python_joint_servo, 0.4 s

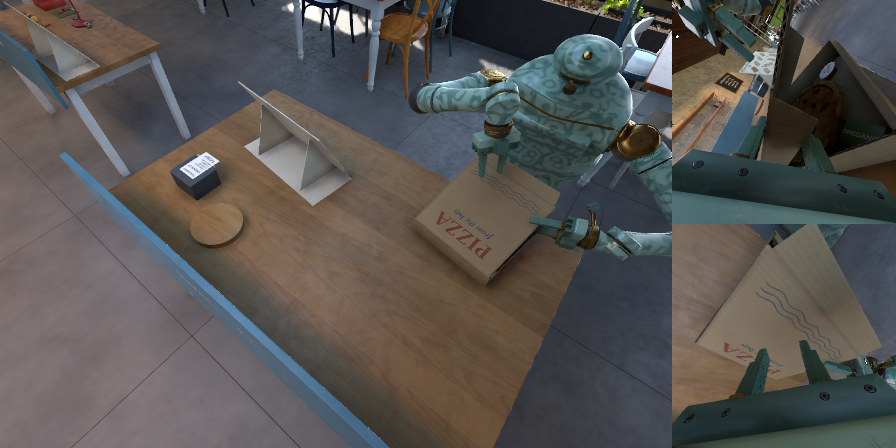R joints 117 26 -65 100 147 -126 76, 516 -55 211, 7 26 -96, -73 67 13, 43. L joints 62 60 -46 116 142 -44 62, 532 119 114, 21 -96 -17, -36 9 -93, 46. Torso joints 147. Base. Camera 1366 47 924, -47 -37 -80, -63 78 0
right.servo_j([2.042, 0.450, -1.130, 1.737, 2.561, -2.201, 1.332])
right.gripper.move(0.043)
left.servo_j([1.079, 1.054, -0.804, 2.026, 2.471, -0.761, 1.077])
left.gripper.move(0.046)
torso.move(0.147)
base.move(0.000, 0.000, 0.000)

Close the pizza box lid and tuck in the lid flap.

right.servo_j([2.134, 0.206, -1.195, 1.729, 2.463, -2.379, 1.226])
left.servo_j([1.136, 1.016, -0.835, 1.955, 2.444, -0.796, 1.127])
left.gripper.move(0.038)
